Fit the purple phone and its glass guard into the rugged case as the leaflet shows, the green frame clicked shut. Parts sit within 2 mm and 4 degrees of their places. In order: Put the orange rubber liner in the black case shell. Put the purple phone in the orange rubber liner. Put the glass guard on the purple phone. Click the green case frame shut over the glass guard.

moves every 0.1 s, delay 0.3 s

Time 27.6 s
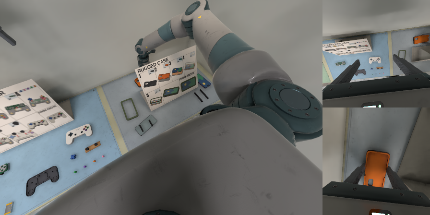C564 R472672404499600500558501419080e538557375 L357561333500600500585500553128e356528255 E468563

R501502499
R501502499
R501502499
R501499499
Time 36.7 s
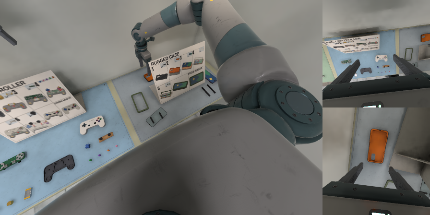C564 R473651405500600501558501419098e545545377 L358561334501600500585499553128e358528258 E469563

hold
R500499499
hold
hold
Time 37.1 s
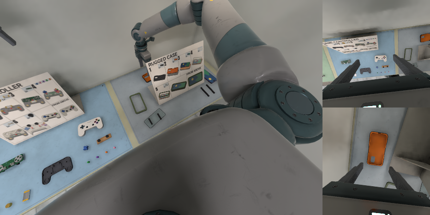C564 R471652403499600500558501419098e542545375 L357560333500600499585500553128e355528254 E468563

hold
hold
hold
R500493499500500500494
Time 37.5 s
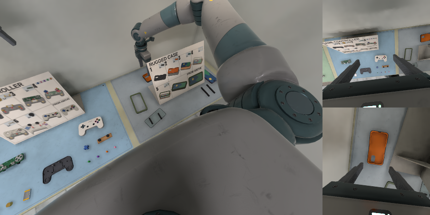C564 R471652404499600500558501419098e543545376 L357561333500600500585500553128e356528255 E468563

R501487501500501500500
R501474504500502500500
R502462505500504500500
R505447506500505500500
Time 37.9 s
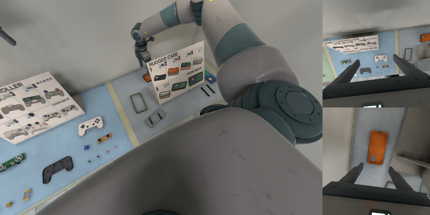C564 R471651404499600500558501419092e543545376 L357561333500600500585500553128e356528255 E468563

R509437506500507500500
R513433505500507499500e513465496
R516435505500508499500e515466495
R519441504500508499500e514470495
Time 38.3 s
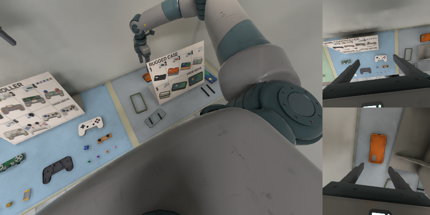C564 R471641405499600500555501417092e545539375 L357561333500600500585500553128e356528255 E468563

R521447504499508499500e518475494
R523455504499508500500e518480495
R526463503499509500500
R532470502500513500500
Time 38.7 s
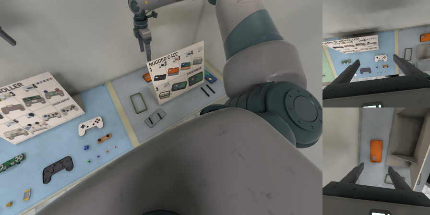C564 R475622407499600501549501413092e552528374 L357561333500600500585500553128e356528255 E468563

R538473501500517499500
R549476501500519499500
R557477500500520500500
R564480498500520500500e552493486
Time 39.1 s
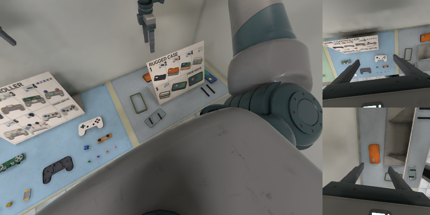C564 R484607409499600500538500408092e560521372 L357561333500600500585500553128e356528255 E468563

R568483497500520500500
R569487497499520499500
R569491497499520499500
R566496496499520499500e551519483
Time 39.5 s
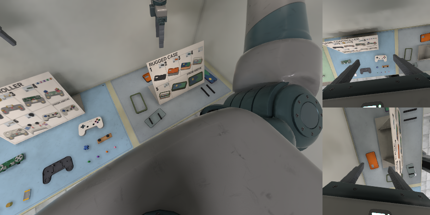C564 R501599410499600501517501401092e576518368 L357561333500600500585500553128e356528255 E468563

R565499496500520499500e550521481
R564501495500520500500e548521479
R565502495500520500500
R565503493500520500500
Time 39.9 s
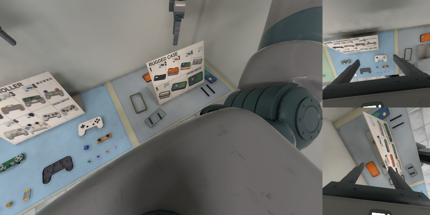C564 R523596409499600500494500400092e595519362 L357560333500600500585500553128e355528256 E468563

R566505492500520499500
R564507492500520499500
R561509493499520499500
R557510494499520499500
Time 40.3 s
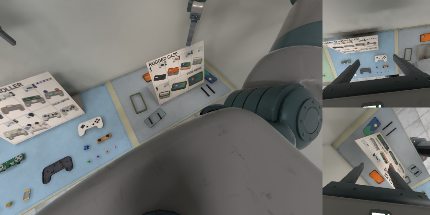C564 R545597408499600500471500404092e612526354 L357560333500600500585500553128e355528256 E468563

R554511494500519499500
R549514495500517499500
R545518497500515499500
R542525501500513500500
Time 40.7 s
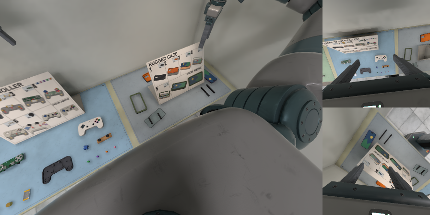C564 R565600407499600500450500413092e625535345 L357560333500600500585500553128e355528256 E468563

R540533503500511499500
R537543505500511500500
R535550506501510499500
R531554506501510500500
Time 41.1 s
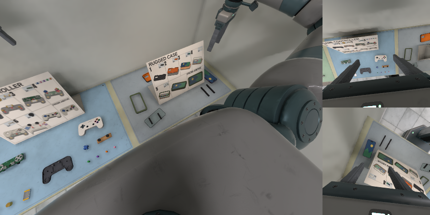C564 R581606406499600500435500424092e632542338 L357560334500600500585500553128e355528256 E468563

R527553506501509500500
R522546505501508500500
R517538504501506499500
R511527503501505499500
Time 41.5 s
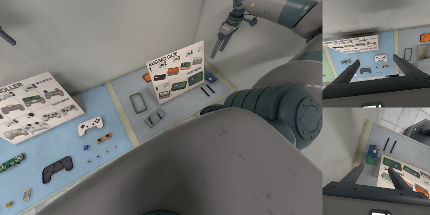C564 R593621408500600500426500432092e635547334 L357560334500600500585500553128e355528256 E468563

R507518501
hold
hold
hold
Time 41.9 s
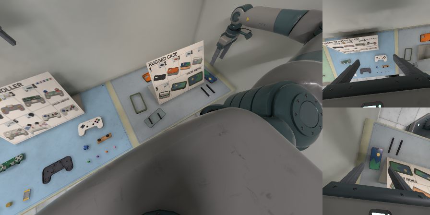C564 R599636410500600500421500439092e634548335 L357560334500600500585500553128e355528256 E468563

hold
hold
hold
hold
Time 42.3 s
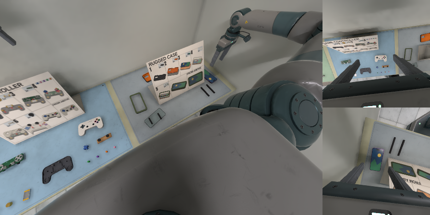C564 R600638411500600500420500440092e634549335 L357560333500600500585500553128e355528256 E468563

hold
R499498498
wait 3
R499501498
R499505498
R498512498
R498519499
R499527499
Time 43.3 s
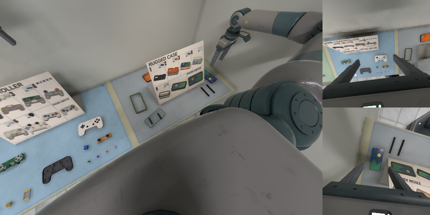C564 R600638411500600500420500440092e634549335 L357560334500600500585500553128e355528256 E468563

R499535500e489505513 Le501500502
R499540500500501501500
R498542500
R498540499
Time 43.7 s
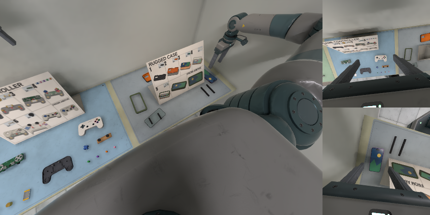C564 R599644411500600500420500440092e633549337 L357560334500600500585500553128e355528256 E468563

R498535499
R499530499
R498524499
R499517499
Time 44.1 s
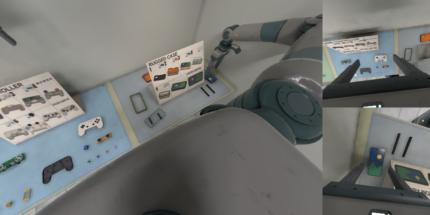C564 R599658411500600500420499440092e629551341 L357560334500600500585500553128e355528256 E468563

R499510499
R500505498
R500501498
hold
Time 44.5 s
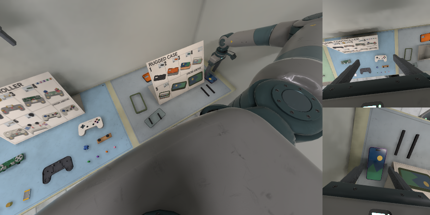C564 R599667411500600500420499440092e626553344 L357560333500600500585500553128e355528256 E468563

hold
R500499499500500500494
hold
R500500499
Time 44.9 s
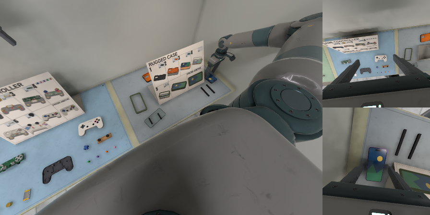C564 R599669411499600500420500440092e625553345 L357560333500600500585500553128e355528256 E468563

R501501499
R501503499
R501504499
R501505499501500499497
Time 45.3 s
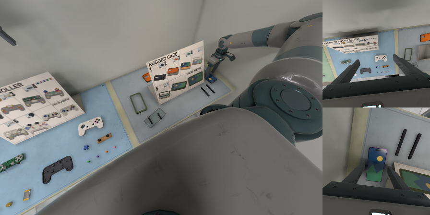C564 R599669411499600500420499440086e625553345 L357560333500600500585500553128e355528256 E468563

R501506499
R500506499
R500506499
R499505499
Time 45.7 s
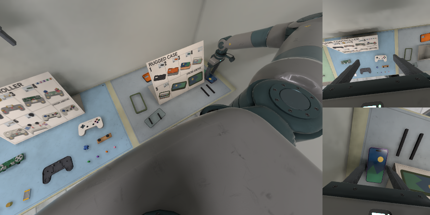C564 R599671411500600500420500440083e625554346 L357560333500600500585500553128e355528256 E468563

R500505498
R499503498
R500502498
hold
